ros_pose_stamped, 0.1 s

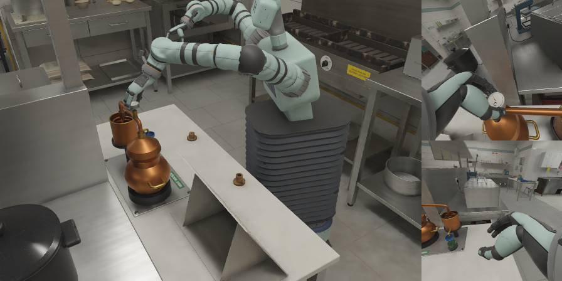R 501 -222 382, 11 66 -74, 99 -17 0, 34, tips 12 16 105, 18 62 105, 3 62 105. L 687 278 363, 26 -25 -93, -64 -77 3, 32, tips 13 -14 105, 18 -58 106, 4 -59 105. Base. Camera 596 1429 927, -12 -83 -54, -99 17 -3
right_pose: {position: {x: 0.5011, y: -0.2220, z: 0.3817}, orientation: {x: -0.715, y: -0.601, z: -0.272, w: 0.232}}
right_gripper: {position: 0.0338}
right_thumb: {thumb_x: 0.0121, thumb_y: 0.0160, thumb_z: 0.1048}
right_index: {index_x: 0.0179, index_y: 0.0624, index_z: 0.1052}
right_middle: {middle_x: 0.0030, middle_y: 0.0624, middle_z: 0.1054}
left_pose: {position: {x: 0.6868, y: 0.2778, z: 0.3628}, orientation: {x: 0.925, y: -0.332, z: 0.167, w: 0.076}}
left_gripper: {position: 0.0319}
left_thumb: {thumb_x: 0.0129, thumb_y: -0.0142, thumb_z: 0.1047}
left_index: {index_x: 0.0175, index_y: -0.0585, index_z: 0.1060}
left_middle: {middle_x: 0.0040, middle_y: -0.0588, middle_z: 0.1054}
base: {forward: 0.0000, left: 0.0000, turn_left: 0.000}

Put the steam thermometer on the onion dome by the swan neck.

right_pose: {position: {x: 0.5011, y: -0.2221, z: 0.3817}, orientation: {x: -0.715, y: -0.601, z: -0.272, w: 0.232}}
right_gripper: {position: 0.0339}
right_thumb: {thumb_x: 0.0123, thumb_y: 0.0160, thumb_z: 0.1048}
right_index: {index_x: 0.0179, index_y: 0.0632, index_z: 0.1050}
left_pose: {position: {x: 0.6867, y: 0.2787, z: 0.3609}, orientation: {x: 0.925, y: -0.332, z: 0.167, w: 0.076}}
left_gripper: {position: 0.0171}
left_thumb: {thumb_x: 0.0135, thumb_y: -0.0264, thumb_z: 0.1028}
left_index: {index_x: 0.0170, index_y: -0.0504, index_z: 0.1037}
left_middle: {middle_x: 0.0035, middle_y: -0.0540, middle_z: 0.1045}
